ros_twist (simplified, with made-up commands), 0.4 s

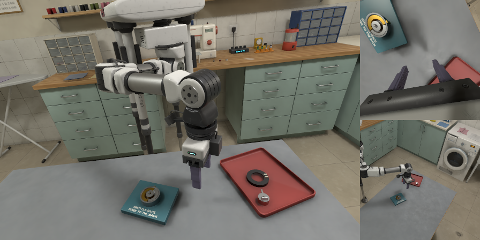R 783 -159 919, -1 -2 -100, -65 76 0, 64. Camera 1094 -327 1275, -81 32 -49, 42 90 -10

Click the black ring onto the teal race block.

twist: {linear: {x: 0.057, y: 0.205, z: 0.001}, angular: {x: 0.02, y: 0.00, z: 0.55}}
gripper: {position: 0.064}
